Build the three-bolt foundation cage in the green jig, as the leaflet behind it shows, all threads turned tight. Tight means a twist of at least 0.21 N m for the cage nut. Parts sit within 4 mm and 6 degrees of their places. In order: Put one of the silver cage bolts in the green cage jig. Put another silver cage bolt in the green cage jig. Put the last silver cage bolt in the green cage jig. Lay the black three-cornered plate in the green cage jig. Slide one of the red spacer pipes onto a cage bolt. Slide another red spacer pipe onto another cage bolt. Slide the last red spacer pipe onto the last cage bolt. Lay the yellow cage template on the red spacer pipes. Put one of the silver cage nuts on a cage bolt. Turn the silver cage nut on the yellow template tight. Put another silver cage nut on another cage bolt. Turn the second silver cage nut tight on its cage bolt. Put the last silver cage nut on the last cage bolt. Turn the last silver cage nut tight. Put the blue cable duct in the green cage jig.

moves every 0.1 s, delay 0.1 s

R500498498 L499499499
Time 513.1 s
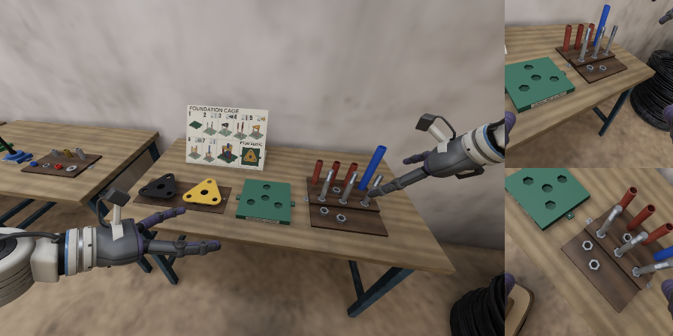C539 R583574331480584551580484558126t500426646i500574647e638526264 L473583302574543552565472430126t500575646i500426647e377576246 E486539

R500497498 L499497499
R499493498e499490499 L500493498e501495500
R499487498e499482498 L500487498e501490500
R500480498e499476497 L499481498e501484499
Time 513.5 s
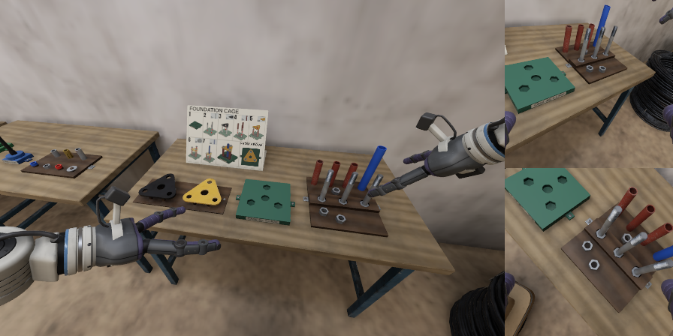C539 R583574331480584551580484558126t500426646i500574647e638525263 L473582303574543552565472430126t500575646i500426647e377576246 E486539

R500476498e499473497 L499476499e501479501
R500471499e498468496 L500471499e501474503
R499472499e498469497 L500472499e501475502
R499474499e499472498 L499474498e500477501
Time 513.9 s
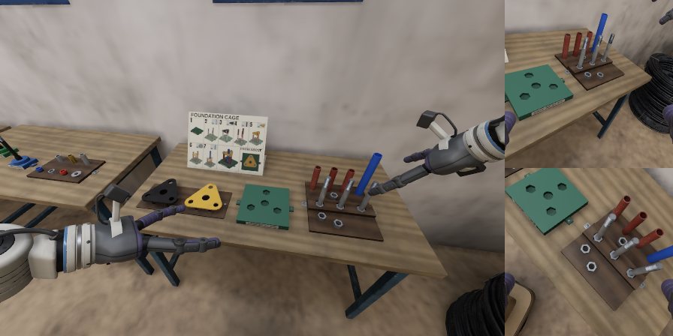C539 R583573331480584551580484558126t500426646i500574647e637522262 L473581303574543552565472430126t500575646i500426647e378576247 E486539

R499476498e499475498 L499476498e500478500
R500478498e500477499 L499478498e500480499
R500478498e500477500 L499479499e501480499
R500477499e499476500 L500477499e501479499
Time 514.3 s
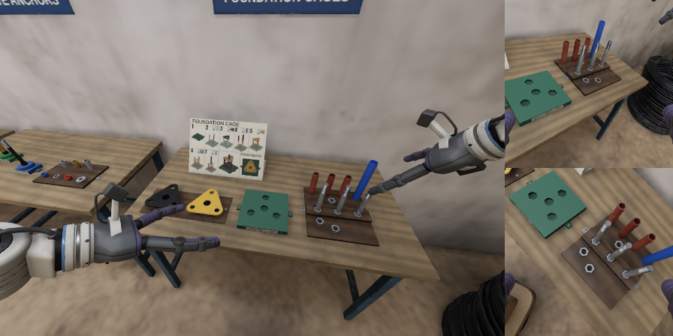C539 R583573331480584551580484558126t500426646i500574647e637522262 L473581303574543552565472430126t500575646i500426647e378577247 E486539

R499474499e499473499 L500475499e500477501
R499476498e499475499 L499477498e500479500
R499477498e499476499 L499477498e500479500
R500478498e499477500 L499478498e501480500
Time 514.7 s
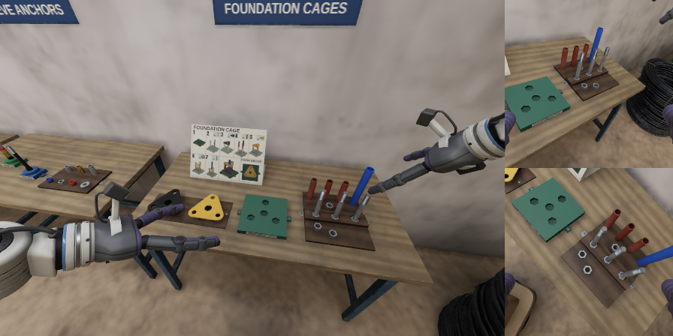C539 R583573332480584551580484558126t500426646i500574647e637521261 L473581303574543552565472430126t500575646i500426647e378577248 E486539

R500478499e499477500 L500478499e501480500
R500478499e499477500 L500478499e501480499
R499477498e499476500 L499477499e500479499
R499476498e499475499 L499477498e500479499
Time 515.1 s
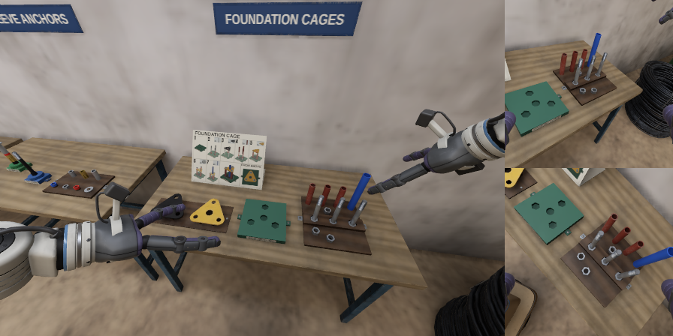C539 R583573332480584551580484558126t500426646i500574647e637521261 L473581303574543552565472430126t500575646i500426647e378577248 E486539

R499478498e499476500 L499479498e500480499
R500482498e500479501 L499482498e501483497
R500488498e501485501 L499488499e501489497
R499493498 L500493499
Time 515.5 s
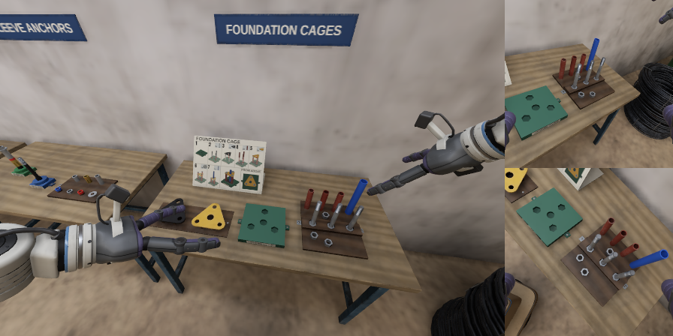C539 R583574332480584551580484558126t500426646i500574647e637520261 L473582303574543552565472429126t500575646i500426647e378578246 E486539

R499497498
hold
hold
hold
L499498498 B501500499
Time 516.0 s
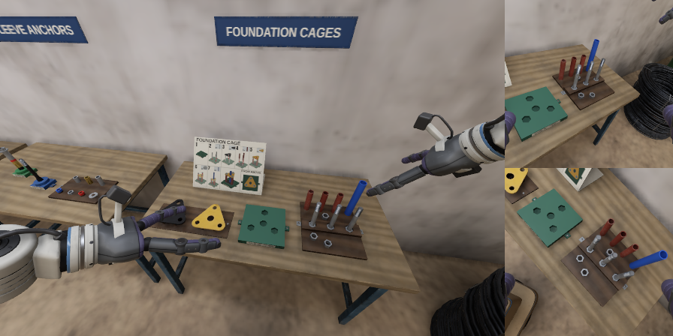C539 R583574332480584551580484558126t500426646i500574647e637520261 L473582303574543552565472430126t500575646i500426647e378578247 E486539

B506500494
B513499488
B520498481
B527497475
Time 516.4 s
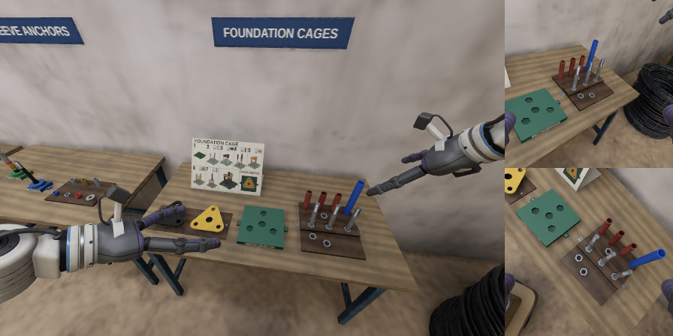C539 R583574332480584551580484558126t500426646i500574647e637520262 L473582304574543552565472429126t500575646i500426647e378578250 E486539

B532497469
B537496464
B542496459
B545495457
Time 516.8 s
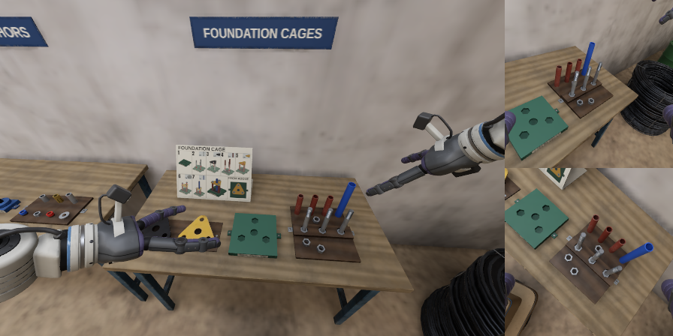C539 R583574332480584551580484558126t500426646i500574647e637520262 L473582304574543552565472430126t500575646i500426647e378578247 E486539

B547495455
B548495455
B546495456
B544495458
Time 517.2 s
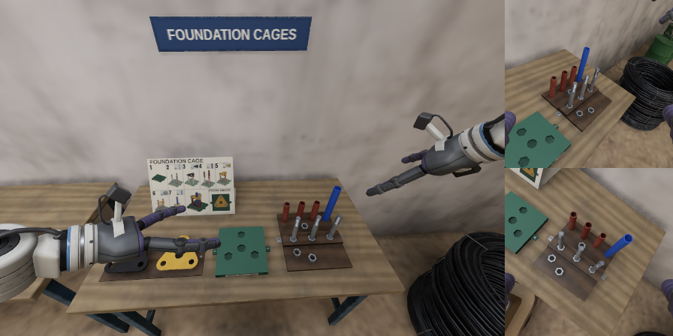C539 R583574332480584551580484558126t500426646i500574647e637520261 L473582304574543552565472430126t500575646i500426647e378578247 E486539

B541496461
B536497466
B530497471
B525498476
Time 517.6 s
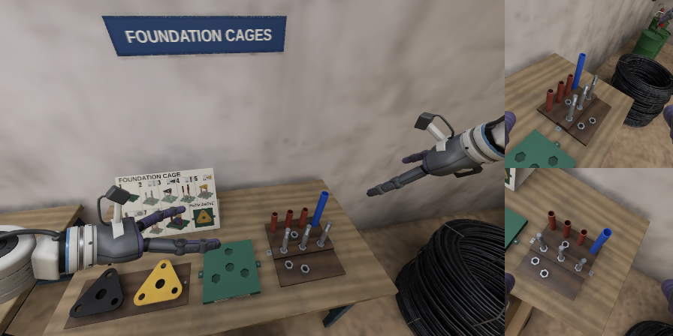C539 R583574331480584551580484558126t500426646i500574647e637520260 L473582303574543552565472430126t500575646i500426647e378577248 E486539

B518498483
B510499491
hold
hold
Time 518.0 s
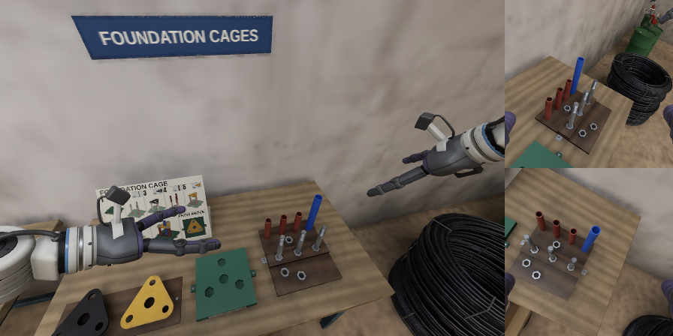C540 R583574331480584551580484558126t500426646i500574647e637520259 L473582303574543552565472430126t500575646i500426647e378577245 E486539

hold
hold
hold
hold
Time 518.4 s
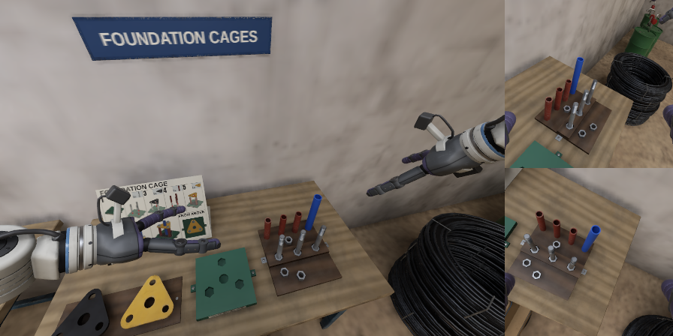C539 R583574332480584551580484558126t500426646i500574647e637520261 L473582303574543552565472429126t500575646i500426647e378577247 E486539

hold
hold
E501501
E508516
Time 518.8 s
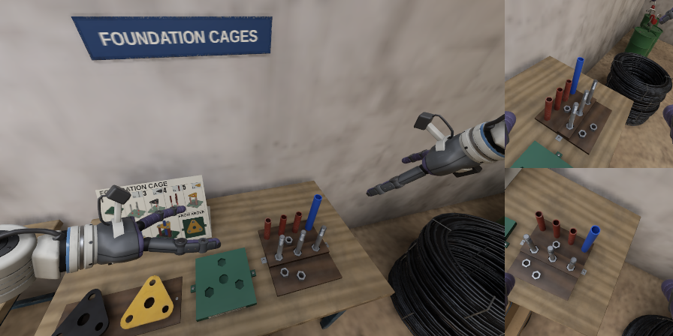C539 R583574332480584551580484558126t500426646i500574647e637520261 L473582303574543552565472430126t500575646i500426647e378577247 E486539

E520541
E531564
E534571
E526555
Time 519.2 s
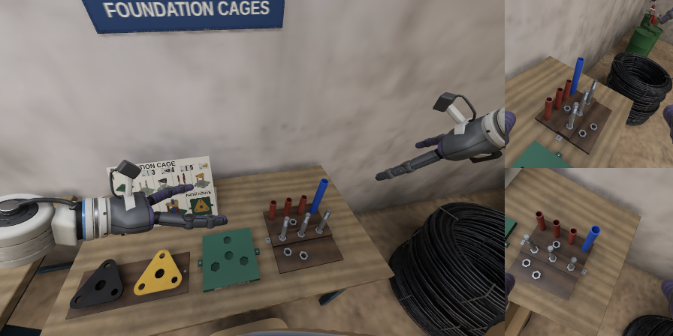C547 R589572328483584552583484553126t500426646i500574647e639517254 L477580306577543547561472426126t500575646i500426647e379575255 E490546

hold
hold
hold
hold
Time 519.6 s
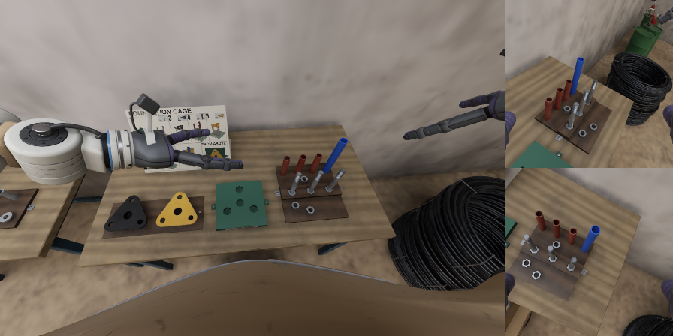C557 R597568322488584553587484546126t500426646i500574647e640513244 L484576310581543540554472421126t500575646i500426647e382571268 E495557

hold
hold
R501503503500509506500t500503500i500497500 L492497500492495497500t500497500i500504500
R502508509500518512500t500512500i500488500 L485494501482489494500t500488500i500512500
R502511513501525518500 L480493502476485491500t500488500i500512500
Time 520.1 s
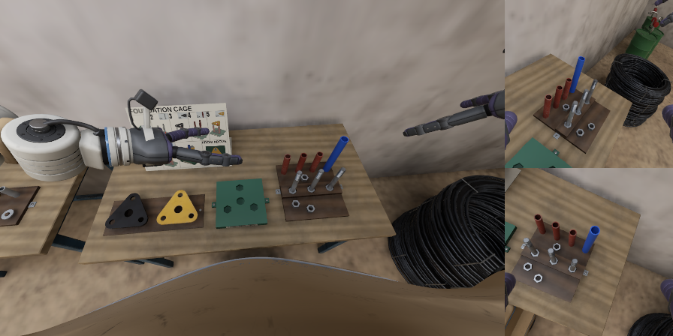C558 R598569323487583554592489538126t500428646i500572647e641514244 L482575311580544541557465426126t500573646i500429647e382570268 E495557

R502513513501528520500t500510499i500489499 L478493503474483490500t500490500i500511500
R501515514501533525500t500507500i500490500e504517504 L474494503468479488500t500493500i500511500
R501517515500536529500t500506500i500489500e503516503 L471494503464475486500t500495500i500511500
R500517515500538532500t500505500i500488500e503516502 L468496502462472484500t500495500i500510500
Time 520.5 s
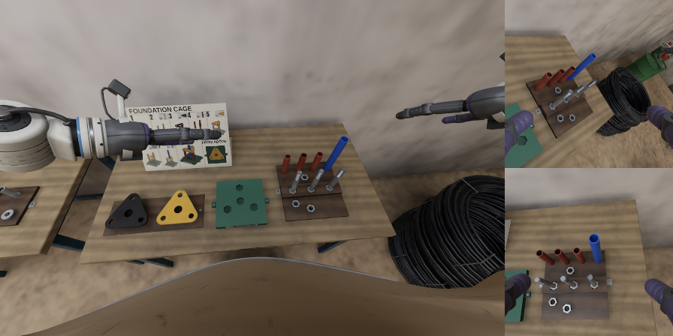C558 R599576331485578561596526490096t500442646i500555647e643523247 L471573312575549543563427473096t500558646i500446647e374562264 E495557

R498517513500538532500t500506500i500489500e502513503 L468498501463472483500t500494500i500504500
R496518511499537533500t500507500i500489500 L469501501463471483500t500493500i500503500
R494519511499537535500t500508500i500488500 L468503501463470482500t500502500i500504500
R493517509499536535500t500508500i500488500 L469504501464469482500t500495500i500516499
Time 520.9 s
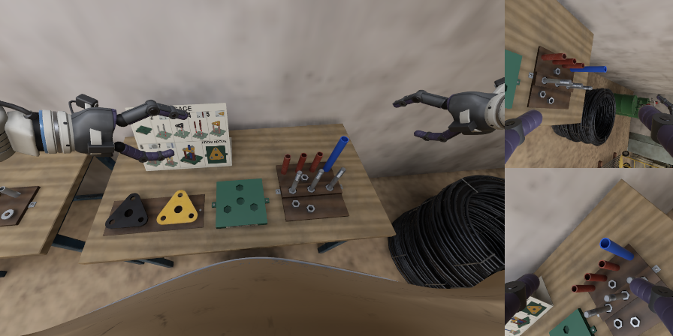C558 R598584337484572567556563446074t500450646i500541647e644527248 L458574314570555546540417538084t500552647i500451647e368556255 E495557

R492517507498535535500t500508500i500488500 L470506500465469482500t500497500i500501500
R491516506498534536500t500508500i500495500 L470508499466468482500t500497500i500498500
R490517505498534537500t500508500i500495500 L470511498466468482500t500499499i500493500
R489516504497533537500t500511500i500496500 L471512498467467481500
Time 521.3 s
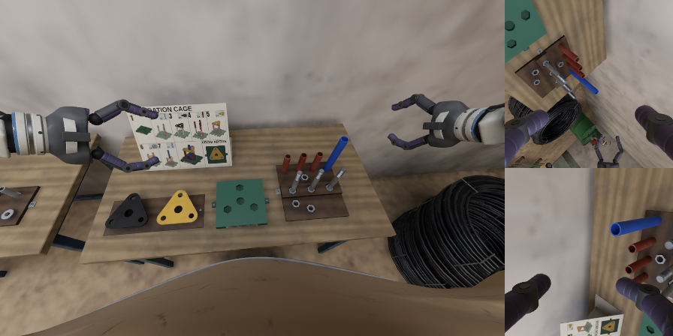C558 R594592340483566573488572432055t500460646i500532647e644532250 L446578314563561548492444582079t500550646i500454647e363552246 E495557

R488516503497532537500t500508500i500499500 L471514498468466481500t500499500
R487516502496532538500t500505499i500490498 L472516497469465481500
R487516500496532539500t500504500i500498500 L472517497470465481500i500499500
R486516499496531539500t500506499i500491498 L473518497471465480500
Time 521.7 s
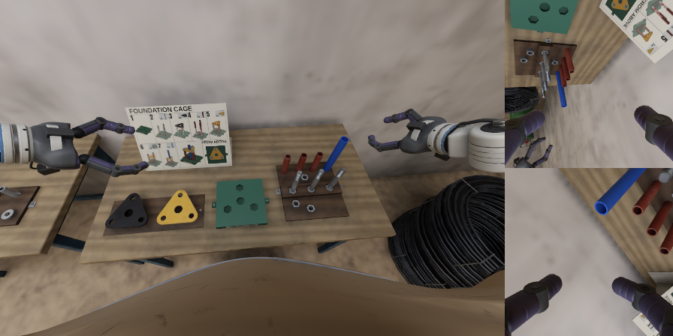C558 R590598342483562576432549445041t500468646i500526646e644537252 L436584313558565549446485583080t500549646i500453647e361549239 E495557

R485515499496531539500t500514497i500484495 L473520496471465480500
R484516498495532539500t500501500i500503500 L473522495471463480500
R484515498495531539500i500508502 L474523495472464480500
R484514497496530539500 L475525495473463480500
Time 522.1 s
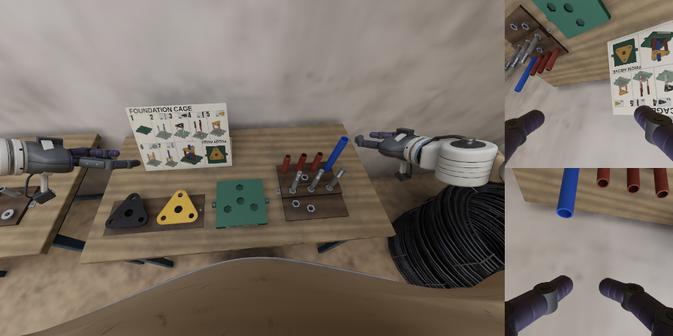C558 R584605342485559579401497483027t500476645i500520645e643547255 L424593312552570549415534541080t500549646i500452647e360544231 E495557

R484515496495530539500 L476526494474463480500
R483515495495530539500 L476527494474462480500
R483514495496530538500 L477528494475462480500
R483514495496530539500 L478529494475461480500
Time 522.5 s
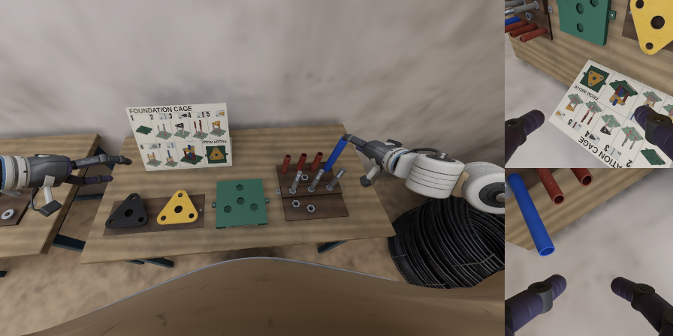C558 R576612341488557581426441531039t500472646i500528647e638564256 L413606310546574549429564470080t500549646i500452647e359540227 E495557

R483515495496531539500 L478531493476461480500
R483514495496531539500 L479531493477460480500
R483514494496531539500 L480532493477460481500
R483513494497531539500e457553484 L481533493477460480500
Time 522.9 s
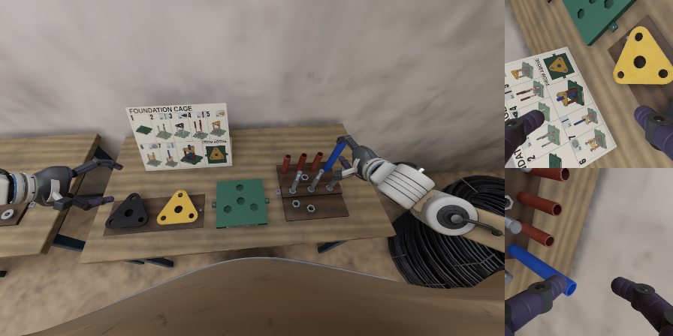C557 R569619338492557582488418556039t500472646i500528647e628584251 L404620308541578547480558421080t500549646i500452647e359542226 E495557

R484514494498531538500e450551483 L482533494478460481500
R485514494498532537500e444546483 L483533494479459481500
R486514495498532537500e443538483 L483533494479459481500
R486515495499532537500e445530484 L485533494479459481500
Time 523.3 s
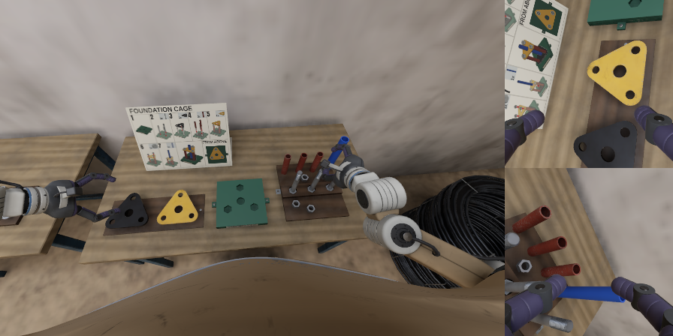C557 R562625336497558581556433550039t500472646i500528647e607602244 L396634306537581545543528414080t500549646i500452647e360548227 E495557

R486515495500533538500e447524485 L486535494479457481500
R487514495500533536500e452516487 L487535495481459483500
R487515494500532535500e457511488 L488538495483463485500
R483521493501528531500 L487547494490476491500
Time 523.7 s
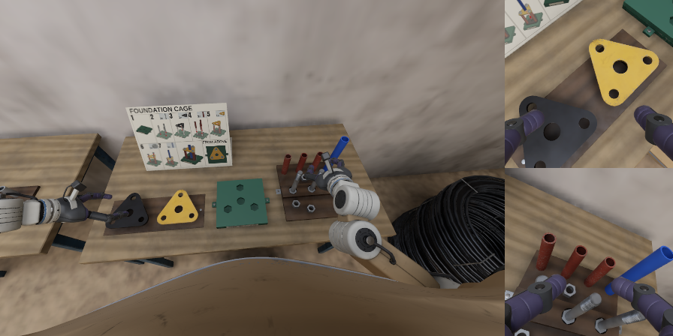C557 R556632334504560580596477513039t500472646i500528647e588609238 L390650304534584542586490451080t500549646i500452647e363559229 E495557

R480528493501522524500 L486555494
R480536493501512514500 L489551495
R482541494501505506500 L494544497500500501500
R489536497 L498533499
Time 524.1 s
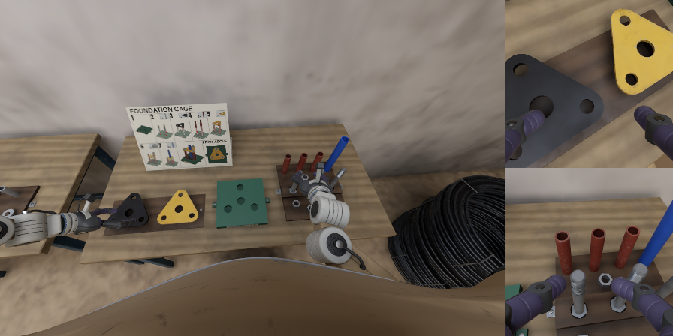C557 R548647332507560580600500491039t500472646i500528647e580610234 L386672302533585542590485459080t500549646i500452647e370573232 E495557

R495525499 L500522500
R500513500 L501511500
hold
hold
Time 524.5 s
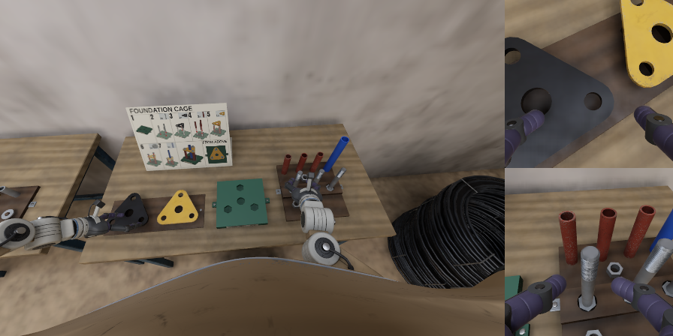C557 R546654332507560580600500491039t500472646i500528647e578610234 L385678303533585542590486459080t500549646i500452647e373578235 E495557

hold
L500498499
hold
R502497499
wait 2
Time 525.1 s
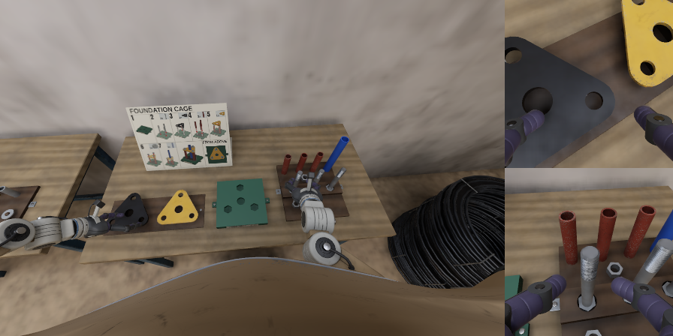C557 R546653332507560580600500492039t500472646i500528647e579610234 L385678303532585542590486459080t500549646i500452647e373578235 E495557

hold
R502505506t500502500i500496499
R503511513499500500500t500509498i500486496e501501514
R503512516t500504500i500495500e501501516 Le499497503
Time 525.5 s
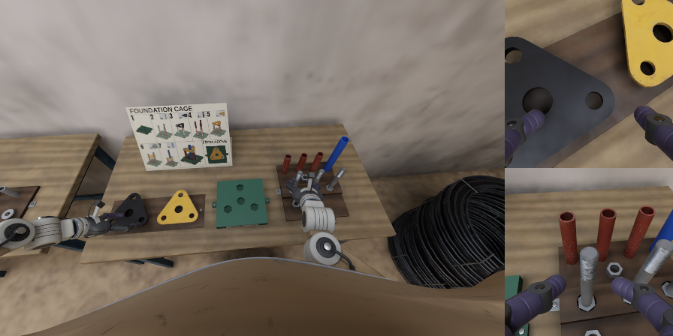C557 R547655334507560580600500492036t500473646i500526646e579611237 L385678303532585542590486459080t500549646i500452647e373578235 E495557

R502510513t500505499i500493499
R502508511t500513496i500482494
R502506508t500499501i500503501
R502503505t500496502
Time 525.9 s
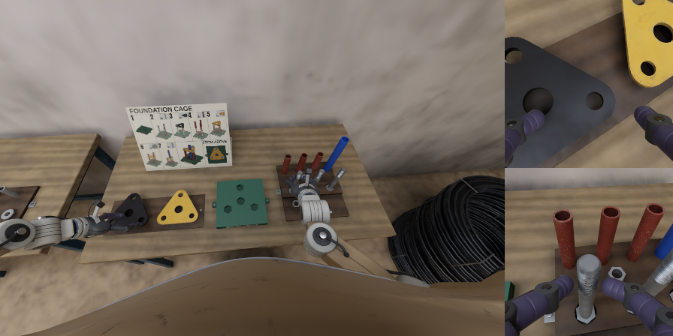C558 R547659339507561579600500491012t500484643i500512643e578611241 L385678302532585542590486459080t500549646i500452647e372577235 E495557

R501502503t500492503i500512504
Rt500497501i500505502
hold
hold
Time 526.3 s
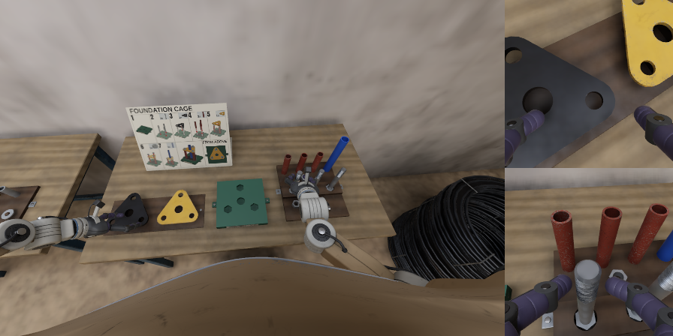C558 R547660340507561579600500492030t500476646i500523647e578611242 L385678302532585542590486459080t500549646i500452647e372577235 E495557

Rt500511500i500494500
hold
Rt500506500i500494500
Rt500498499i500494499
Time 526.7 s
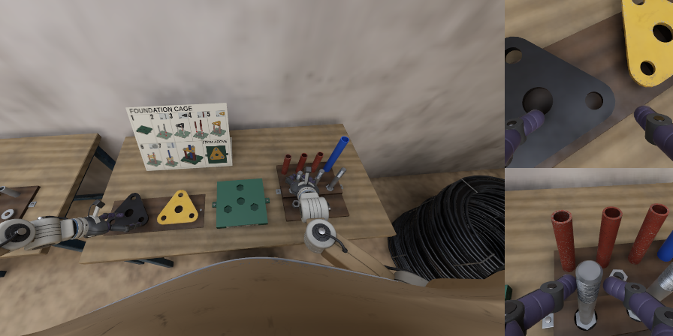C557 R547660340507561579600500492017t500485647i500519647e578611242 L385678302532585542590486459080t500549646i500452647e372577235 E495557

Rt500510496i500485494
Rt500521490i500474487
Rt500530484i500465479
Rt500528485
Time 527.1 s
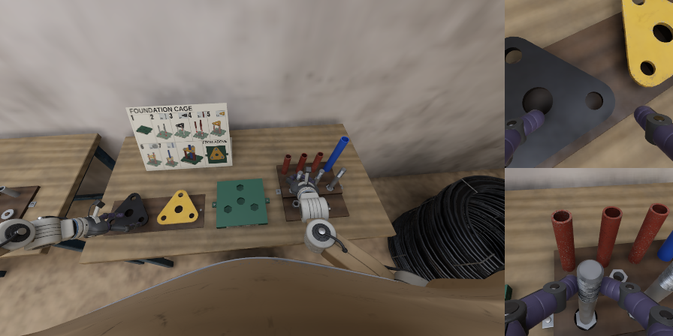C558 R547660340507561579600500492013t500486646i500515646e578611241 L385678302532585542590486459080t500549646i500452647e372577235 E495557

hold
Rt500526487
Rt500525487i500465480
hold
Ri500466480
R501492499t500524487i500467481
R501480499
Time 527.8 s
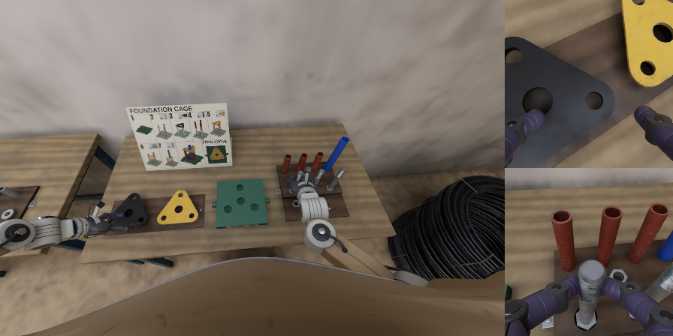C558 R547660340507561579600500492013t500486645i500516646e578611241 L385678302532585542590486459080t500549646i500452647e372577235 E495557

R496472499501497500500
R488471499501493500500
R479478500500489500500e507499506
R472488502500485500500
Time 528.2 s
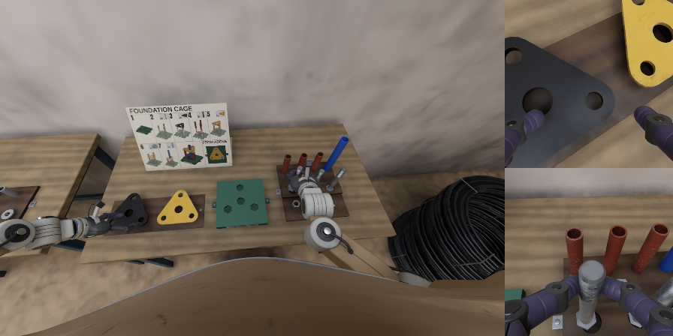C557 R542650340500561580600500501013t500486645i500516646e580610242 L385678302532585542590486459080t500549646i500452647e372577235 E495557

R468495502500482500500
R467498502500481500500
R467499501500481501500
R466499501501481501500
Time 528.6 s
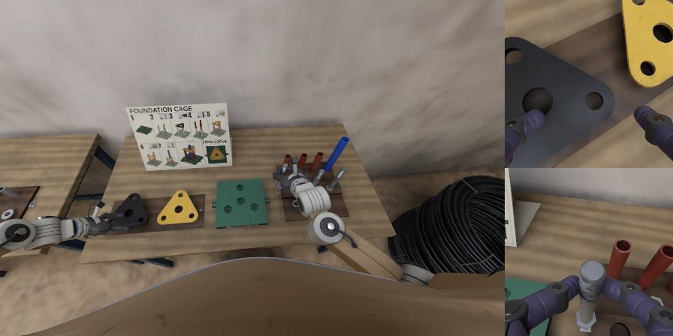C558 R528650341480561577597499526013t500486645i500516646e583610245 L385678302532585542590486459080t500549646i500452647e372577235 E495557

R466499501501481501500e505498518
R466499502500481501500e503497521
R467499502499480501500
R467498502500480501500
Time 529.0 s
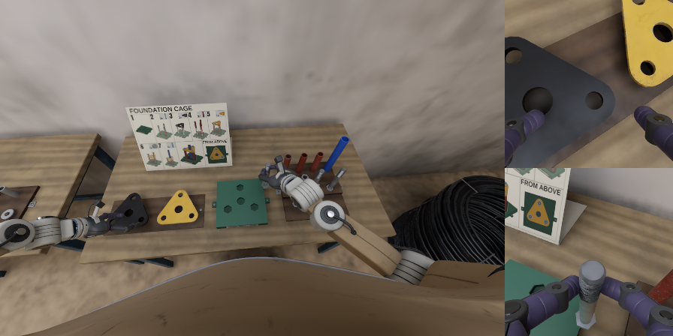C558 R513650342460561569586499551013t500486645i500516646e583609253 L385678302532585542590486459080t500549646i500452647e372577235 E495557

R466498502500480500500
R466498502500481501500
R466500502500481501500
R469504502499483501500
